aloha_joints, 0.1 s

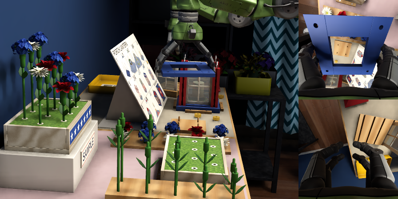R joints 34 16 37 58 125 141 23, 497 -477 161, 1 0 -100, 37 93 1, 22, tips 19 -19 147, 18 19 147, -18 19 147, -18 -19 147. L joints 6 7 79 19 132 131 -54, 576 250 225, 1 0 -100, 100 -1 1, 126, tips 18 83 141, 18 -83 140, -18 -83 140, -18 83 140. Torso joints 834. Base. Camera 838 1736 537, -10 -96 -26, -99 9 3
[0.108, 0.121, 1.371, 0.331, 2.312, 2.286, -0.944, 1.00, 0.018, 0.083, 0.141, 0.018, -0.083, 0.140, -0.018, -0.083, 0.140, -0.018, 0.083, 0.140, 0.595, 0.273, 0.640, 1.005, 2.190, 2.466, 0.397, 0.17, 0.019, -0.019, 0.147, 0.018, 0.019, 0.147, -0.018, 0.019, 0.147, -0.018, -0.019, 0.147, 0.834, 0.000, 0.000, 0.000]

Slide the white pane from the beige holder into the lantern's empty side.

[0.109, 0.124, 1.370, 0.329, 2.312, 2.286, -0.945, 1.00, 0.018, 0.030, 0.148, 0.019, -0.010, 0.144, -0.017, -0.013, 0.145, -0.018, 0.017, 0.146, 0.576, 0.258, 0.655, 1.013, 2.175, 2.485, 0.406, 0.18, 0.019, -0.019, 0.147, 0.018, 0.019, 0.147, -0.018, 0.019, 0.147, -0.018, -0.019, 0.147, 0.834, 0.000, 0.000, 0.000]
